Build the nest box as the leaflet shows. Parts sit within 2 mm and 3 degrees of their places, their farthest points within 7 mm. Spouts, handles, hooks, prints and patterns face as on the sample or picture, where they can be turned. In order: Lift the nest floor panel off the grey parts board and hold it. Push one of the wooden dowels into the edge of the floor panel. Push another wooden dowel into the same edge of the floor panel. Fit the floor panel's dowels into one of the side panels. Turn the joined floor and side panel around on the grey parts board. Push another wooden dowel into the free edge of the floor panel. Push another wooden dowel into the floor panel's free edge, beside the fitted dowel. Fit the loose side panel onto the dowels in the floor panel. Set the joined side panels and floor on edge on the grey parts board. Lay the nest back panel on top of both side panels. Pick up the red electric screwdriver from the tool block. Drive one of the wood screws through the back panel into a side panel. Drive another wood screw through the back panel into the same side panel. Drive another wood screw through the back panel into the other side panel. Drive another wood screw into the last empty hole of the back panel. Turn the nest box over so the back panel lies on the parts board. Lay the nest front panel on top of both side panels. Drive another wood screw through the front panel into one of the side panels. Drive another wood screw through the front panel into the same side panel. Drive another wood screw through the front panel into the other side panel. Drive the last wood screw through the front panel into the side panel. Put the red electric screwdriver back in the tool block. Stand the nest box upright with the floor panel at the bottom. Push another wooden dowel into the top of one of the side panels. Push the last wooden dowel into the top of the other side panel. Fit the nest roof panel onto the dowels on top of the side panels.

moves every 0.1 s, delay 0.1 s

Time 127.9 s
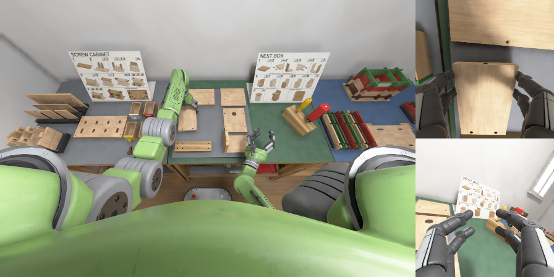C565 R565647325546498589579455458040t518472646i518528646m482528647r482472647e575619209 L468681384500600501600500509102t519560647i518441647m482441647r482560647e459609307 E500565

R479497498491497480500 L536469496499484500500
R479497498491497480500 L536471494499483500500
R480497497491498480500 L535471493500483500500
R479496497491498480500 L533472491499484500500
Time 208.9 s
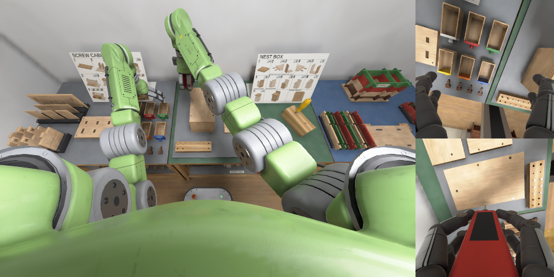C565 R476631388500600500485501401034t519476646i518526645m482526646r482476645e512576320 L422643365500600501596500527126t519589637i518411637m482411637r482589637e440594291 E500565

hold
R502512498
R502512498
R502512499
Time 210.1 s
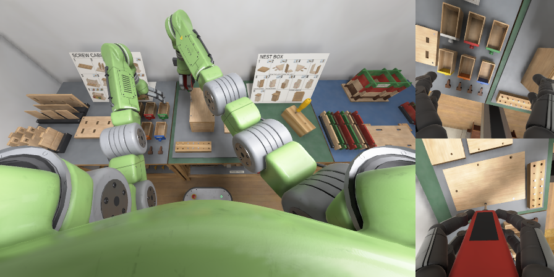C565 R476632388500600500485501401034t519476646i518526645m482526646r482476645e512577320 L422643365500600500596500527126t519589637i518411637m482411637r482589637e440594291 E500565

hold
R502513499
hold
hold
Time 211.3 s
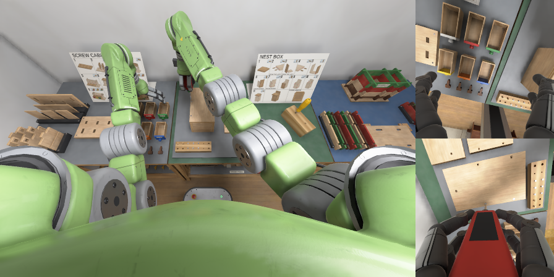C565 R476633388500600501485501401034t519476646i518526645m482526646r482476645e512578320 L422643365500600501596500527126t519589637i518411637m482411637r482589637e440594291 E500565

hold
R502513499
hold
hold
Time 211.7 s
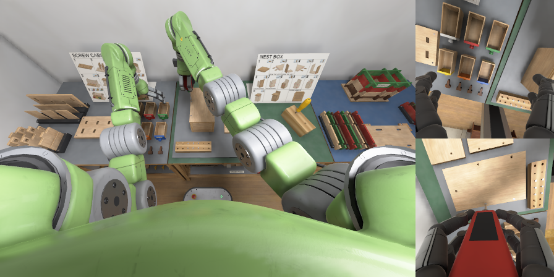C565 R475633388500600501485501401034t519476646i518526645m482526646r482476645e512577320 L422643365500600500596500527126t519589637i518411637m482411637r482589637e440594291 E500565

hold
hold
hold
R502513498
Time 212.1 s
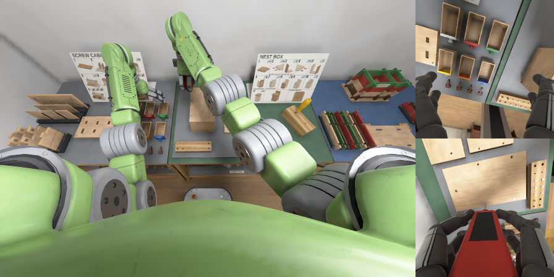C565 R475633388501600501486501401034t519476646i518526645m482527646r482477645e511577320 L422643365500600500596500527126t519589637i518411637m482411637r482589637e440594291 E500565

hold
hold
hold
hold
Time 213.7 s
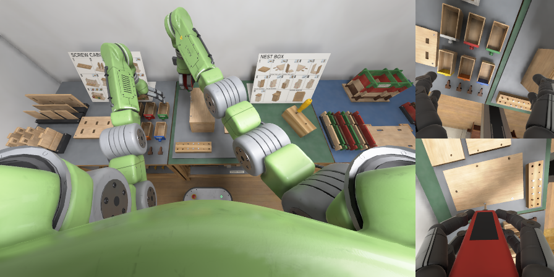C565 R476629384501600500484500401034t519476646i518526645m482526646r482476645e513579316 L422643364500600500596500527126t519589637i518411637m482411637r482589637e441594289 E500565

R508492454
R509496449
R509498447499501499500
R509500447
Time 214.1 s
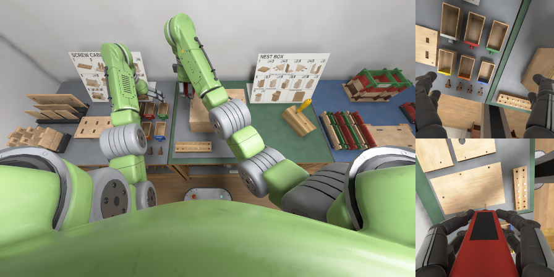C565 R479626367500600501483501401034t519476646i518526645m482526646r482476645e517588303 L422643364500600500596500527126t519589637i518411637m482411637r482589637e441594290 E500565

R509503448
R508510450
R508517452
R508524455e517516466
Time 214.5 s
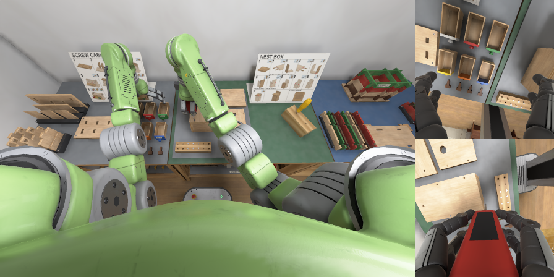C565 R483629345500600502482502402034t519476646i518526645m482526646r482476645e524594285 L422643364500600500596500527126t519589637i518411637m482411637r482589637e441594290 E500565

R507529458
R506530463499501500500
R505528470
R504524479
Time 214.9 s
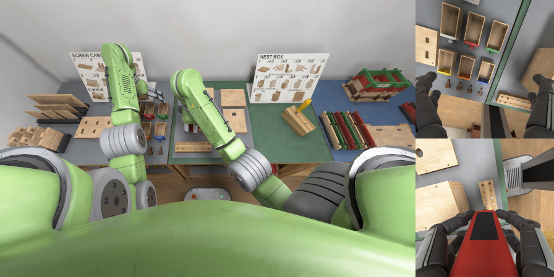C565 R485641328500600501482501402034t519476646i518526645m482526646r482476645e531604271 L422643365500600500596500527126t519589637i518411637m482411637r482589637e440594291 E500565

R502518487
R501511494
R501506498
hold
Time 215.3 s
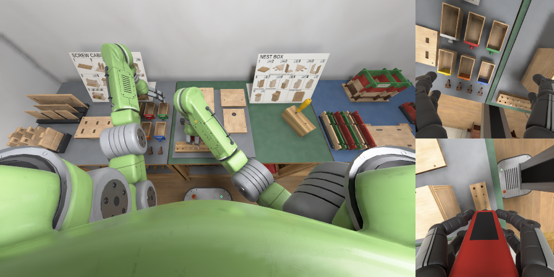C565 R486649322501600501481501402034t519476646i518526645m482526646r482476645e534611266 L422643365500600500596500527126t519589637i518411637m482411637r482589637e440594291 E500565

hold
hold
hold
hold
R501501499500499500500
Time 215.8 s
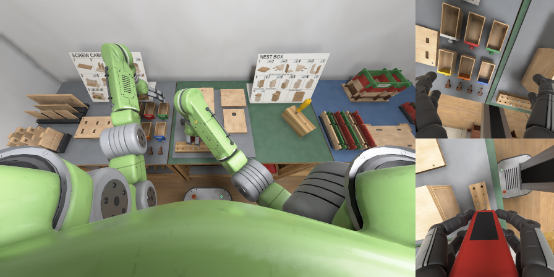C565 R486650322501600500482500402034t519476646i518526645m482526646r482476645e534611266 L422643365500600500596500527126t519589637i518411637m482411637r482589637e440594290 E500565

R501503499
R501505499500499500500
R501506498501498500500
R501506498
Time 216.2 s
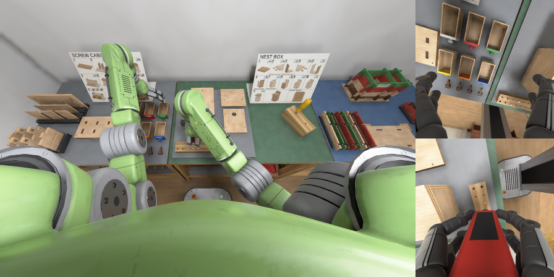C565 R486652322501600500483500401034t519476646i518526645m482526646r482476645e534612266 L422643365500600500596500527126t519589637i518411637m482411637r482589637e440594290 E500565

R501506498
R501505499
R500504499
R501504498
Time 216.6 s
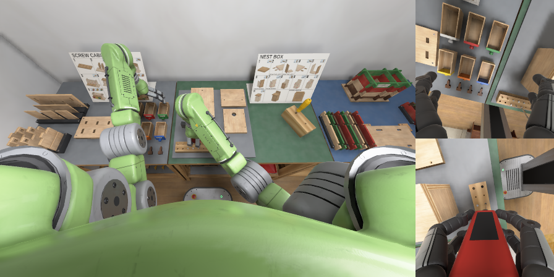C565 R486654322501600501484501401034t519476646i518526645m482526646r482476645e534615265 L422643365500600500596500527126t519589637i518411637m482411637r482589637e440594291 E500565

hold
hold
R501504499
hold
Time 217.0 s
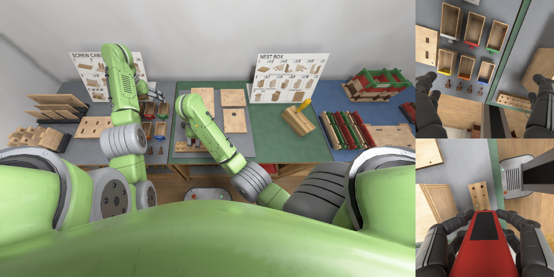C565 R486655322501600501484501401034t519476646i518526645m482526646r482476645e534615266 L422643365500600500596500527126t519589637i518411637m482411637r482589637e440594291 E500565

hold
hold
hold
hold
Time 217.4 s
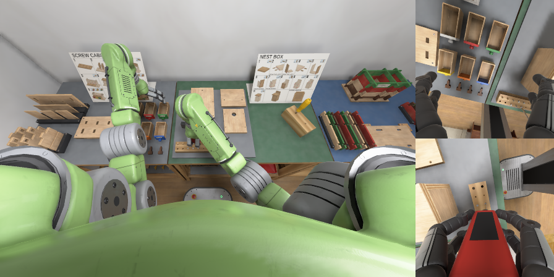C565 R486655322501600501484501401034t519476646i518526645m482526646r482476645e534615266 L422643365500600500596500527126t519589637i518411637m482411637r482589637e440594291 E500565

R501501499
R501499499
R501494499
R501487499
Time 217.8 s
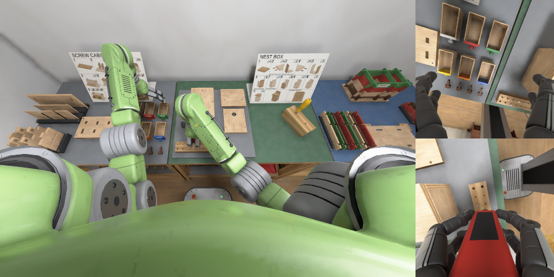C565 R486655322501600501484501401034t519476646i518526645m482526646r482476645e534615266 L422643365500600500596500527126t519589637i518411637m482411637r482589637e440594291 E500565

R500479500
R499475503
R497470510
R495466518
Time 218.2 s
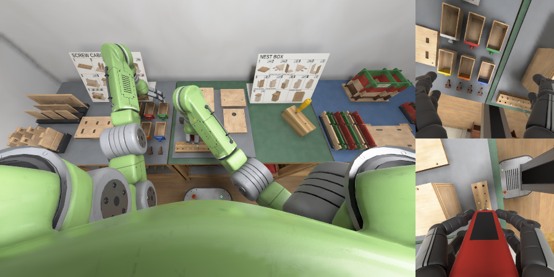C565 R486646323501600501484501401034t519476646i518526645m482526646r482476645e533610267 L422643365500600500596500527126t519589637i518411637m482411637r482589637e440594290 E500565

R493462527
R493461533
R496462535
R501465536
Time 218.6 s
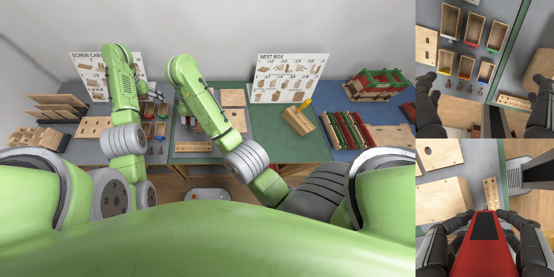C565 R482630336501600500484501401034t519476646i518526645m482526646r482476645e527596277 L422643365500600500596500527126t519589637i518411637m482411637r482589637e441594290 E500565

R508472538
R516480540
R523489542
R528495544
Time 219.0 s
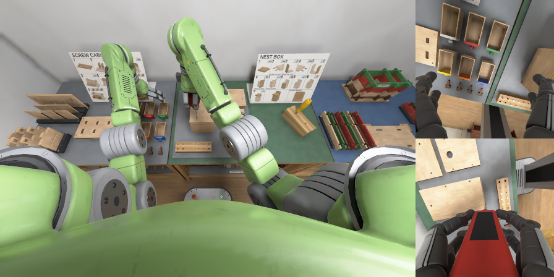C565 R487620353501600500484500401034t519476646i518526645m482526646r482476645e524585289 L422643364500600500596500527126t519589637i518411637m482411637r482589637e441594290 E500565

R530498545
R530499545
R528500543
R525501539
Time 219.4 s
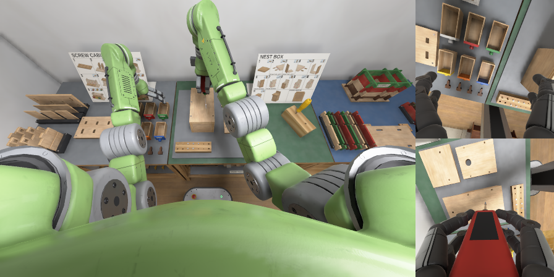C565 R498620373501600500484500401034t519476646i518526645m482526646r482476645e526581303 L422643364500600500596500527126t519589637i518411637m482411637r482589637e440594290 E500565

R521503530
R516504522
R509504513
R504503505
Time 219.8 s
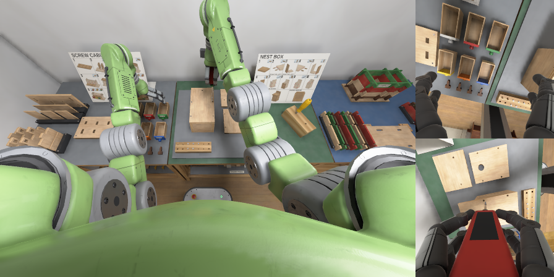C565 R506621386501600500484500401034t519476646i518526645m482526646r482476645e528579314 L422643364500600500596500527126t519589637i518411637m482411637r482589637e440594289 E500565

R502502500
hold
hold
hold
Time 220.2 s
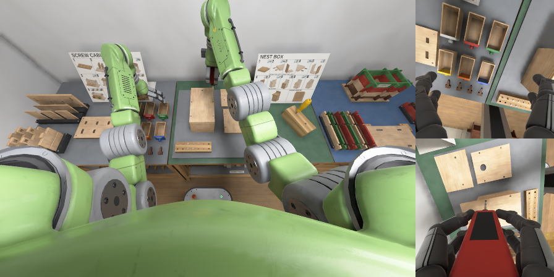C565 R506623387501600501484501401034t519476646i518526645m482526646r482476645e529580315 L422643364500600500596500527126t519589637i518411637m482411637r482589637e441594290 E500565

hold
hold
hold
R501498497
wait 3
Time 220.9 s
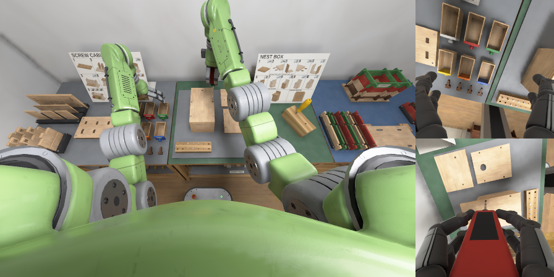C565 R506623387501600501484501401034t519476646i518526645m482526646r482476645e529580315 L422643364500600500596500527126t519589637i518411637m482411637r482589637e440594290 E500565

R502499498
R502501497
R502504497
R502505497
R502506497
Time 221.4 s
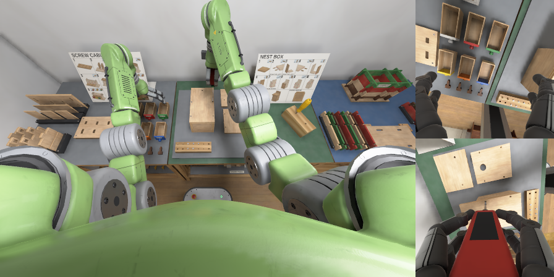C565 R507624387501600501484501401034t519476646i518526645m482526646r482476645e529581314 L422643364500600500596500527126t519589637i518411637m482411637r482589637e440594290 E500565

R502507497
R501507498
R501505498
R501504498
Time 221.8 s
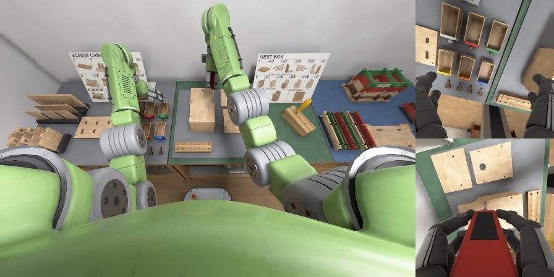C565 R507628387501600501484501401034t519476646i518526645m482526646r482476645e529584314 L422643364500600500596500527126t519589637i518411637m482411637r482589637e440594290 E500565

R501503498
R501501498
hold
hold
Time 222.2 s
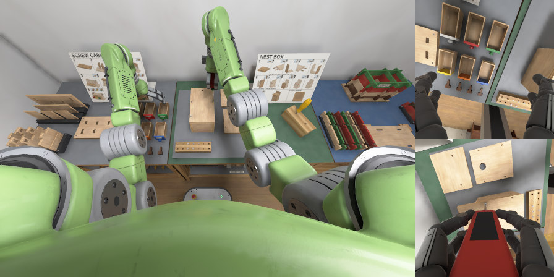C565 R507629387501600501484501401034t519476646i518526645m482526646r482476645e529585314 L422643364500600500596500527126t519589637i518411637m482411637r482589637e440594290 E500565

R501501498
R501504498
R502507498
R502509498
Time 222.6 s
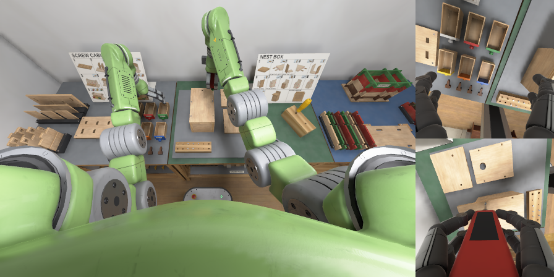C565 R507629387501600501484501401034t519476646i518526645m482526646r482476645e529586314 L422643364500600500596500527126t519589637i518411637m482411637r482589637e440594290 E500565

R502511499
R502512499
R502513499
hold
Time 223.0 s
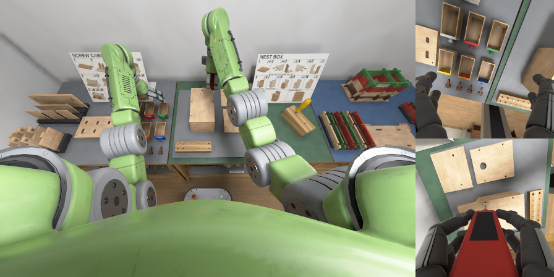C565 R507630388501600502484502401034t519476646i518526645m482526646r482476645e529586315 L422643365500600501596500527126t519589637i518411637m482411637r482589637e440594291 E500565

R502513498
R502513498
hold
hold
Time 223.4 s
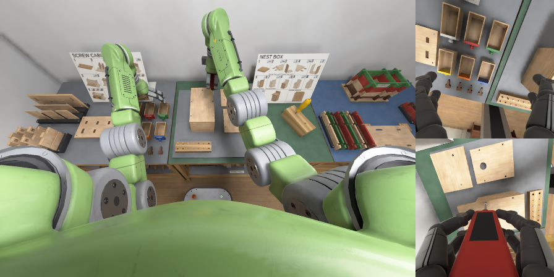C565 R507630388501600502485502401034t519476646i518526645m482526646r482476645e529586316 L422643365500600500596500527126t519589637i518411637m482411637r482589637e440594291 E500565

R502513498
hold
hold
hold
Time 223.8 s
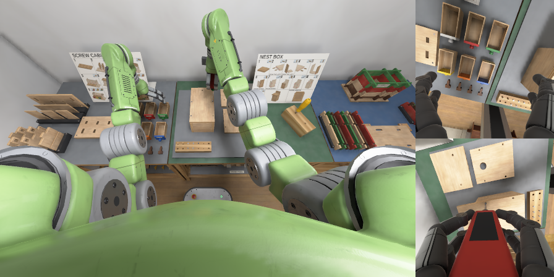C565 R507630388501600502485502401034t519476646i518526645m482526646r482476645e529586316 L422643365500600500596500527126t519589637i518411637m482411637r482589637e440594291 E500565

R502512498
R502512498499501500500
R502513498
hold
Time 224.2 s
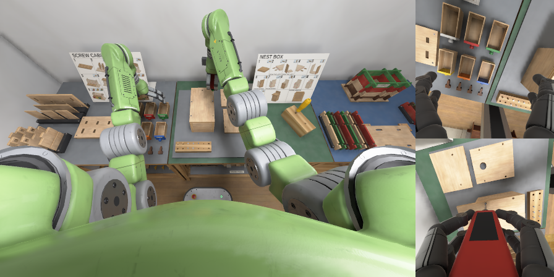C565 R507631388501600502485502401034t519476646i518526645m482526646r482476645e529586315 L422643365500600500596500527126t519589637i518411637m482411637r482589637e440594291 E500565

hold
hold
R502513498
hold
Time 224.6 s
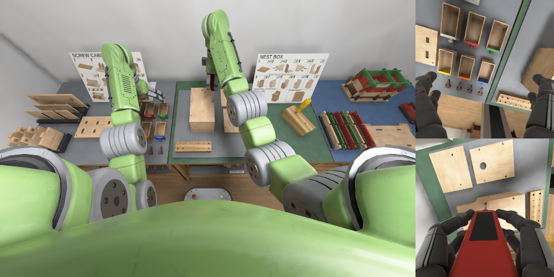C565 R507631388501600502485502401034t519476646i518526645m482527646r482476645e529587315 L422643365500600500596500527126t519589637i518411637m482411637r482589637e440594291 E500565

R502513498
hold
R502513498
hold
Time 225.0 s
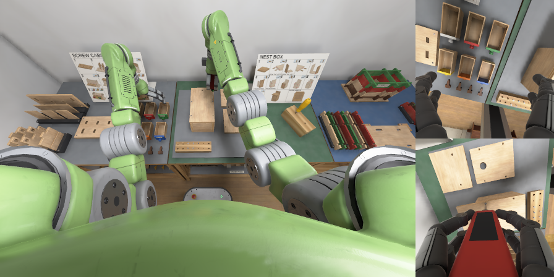C565 R507632388501600502485502401034t519476646i518526645m482527646r482476645e529587316 L422643365500600500596500527126t519589637i518411637m482411637r482589637e440594291 E500565

R502513498
hold
R502513498
hold
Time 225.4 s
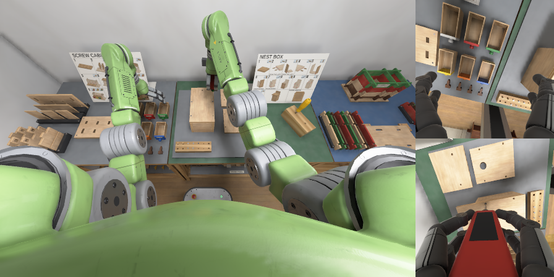C565 R507632388501600501485502401034t519476646i518526645m482527646r482476645e529587316 L422643365500600500596500527126t519589637i518411637m482411637r482589637e440594291 E500565

R502513498
hold
R502513498
R502514498
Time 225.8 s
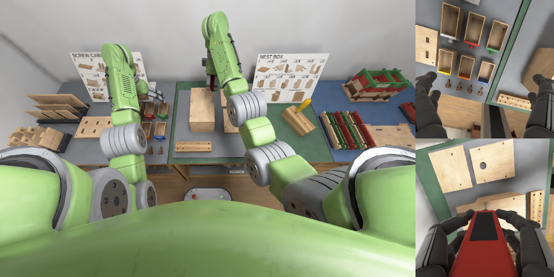C565 R507632388501600501485502401034t519476646i518526645m482527646r482476645e529587316 L422643365500600500596500527126t519589637i518411637m482411637r482589637e440594291 E500565

hold
hold
hold
hold
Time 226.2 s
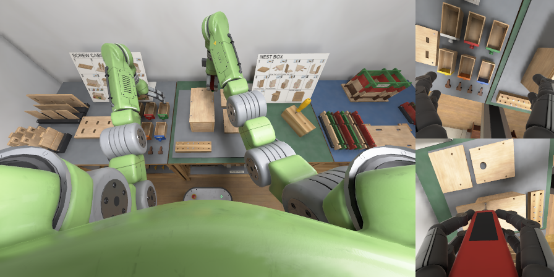C565 R507632388501600501485502401034t519476646i518526645m482527646r482477645e529587316 L422643365500600500596500527126t519589637i518411637m482411637r482589637e440594291 E500565

R502513498
hold
R502514498
hold
